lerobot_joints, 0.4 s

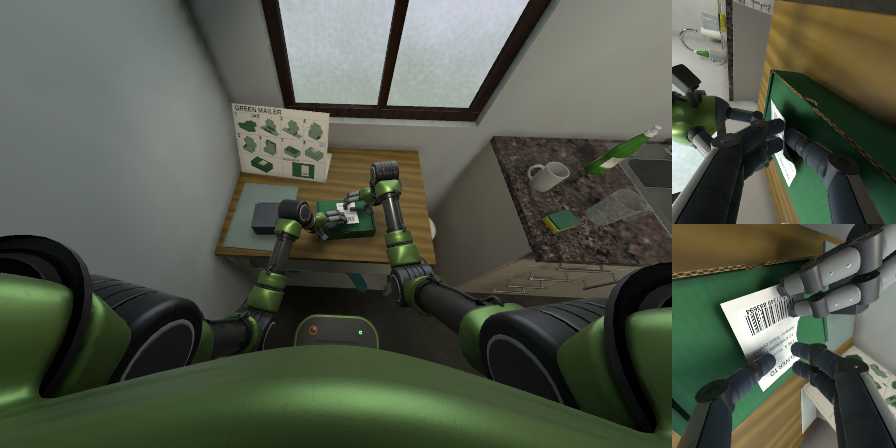R joints -11 19 84 2 -102 -74, 579 -31 101, 5 66 -75, 6 74 67, 17, tips 0 -18 146, 12 16 146, -12 16 146. L joints -11 -1 102 18 -88 -54, 514 -2 102, 35 -81 -47, -19 43 -88, 0, tips 0 8 146, 12 -8 147, -12 -7 147. Torso joints 677. Base. Camera 98 3 864, 47 2 -88, 4 -100 0
{"right_j1.pos": -10.8, "right_j2.pos": 18.9, "right_j3.pos": 84.0, "right_j4.pos": 1.7, "right_j5.pos": -102.4, "right_j6.pos": -74.5, "right_grip.pos": 13, "right_thumb_x.pos": 0.0, "right_thumb_y.pos": -17.8, "right_thumb_z.pos": 145.5, "right_index_x.pos": 11.5, "right_index_y.pos": 16.0, "right_index_z.pos": 146.3, "right_middle_x.pos": -11.5, "right_middle_y.pos": 15.8, "right_middle_z.pos": 146.4, "left_j1.pos": -11.2, "left_j2.pos": -1.2, "left_j3.pos": 101.9, "left_j4.pos": 17.7, "left_j5.pos": -87.7, "left_j6.pos": -54.0, "left_grip.pos": 0, "left_thumb_x.pos": 0.0, "left_thumb_y.pos": 8.1, "left_thumb_z.pos": 145.8, "left_index_x.pos": 11.5, "left_index_y.pos": -7.6, "left_index_z.pos": 146.5, "left_middle_x.pos": -11.5, "left_middle_y.pos": -6.6, "left_middle_z.pos": 146.6, "t1.pos": 677.5, "forward.pos": 0.0, "left.pos": 0.0, "turn_left.pos": 0.0}

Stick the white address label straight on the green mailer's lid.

{"right_j1.pos": -10.8, "right_j2.pos": 18.6, "right_j3.pos": 82.3, "right_j4.pos": 1.7, "right_j5.pos": -100.6, "right_j6.pos": -74.5, "right_grip.pos": 13, "right_thumb_x.pos": 0.0, "right_thumb_y.pos": -17.4, "right_thumb_z.pos": 145.4, "right_index_x.pos": 11.5, "right_index_y.pos": 15.9, "right_index_z.pos": 146.0, "right_middle_x.pos": -11.5, "right_middle_y.pos": 16.2, "right_middle_z.pos": 146.4, "left_j1.pos": -11.2, "left_j2.pos": -1.2, "left_j3.pos": 101.8, "left_j4.pos": 17.7, "left_j5.pos": -87.7, "left_j6.pos": -54.0, "left_grip.pos": 0, "left_thumb_x.pos": 0.0, "left_thumb_y.pos": 5.7, "left_thumb_z.pos": 144.7, "left_index_x.pos": 11.5, "left_index_y.pos": -5.9, "left_index_z.pos": 145.9, "left_middle_x.pos": -11.5, "left_middle_y.pos": -5.4, "left_middle_z.pos": 146.1, "t1.pos": 677.4, "forward.pos": 0.0, "left.pos": 0.0, "turn_left.pos": 0.0}
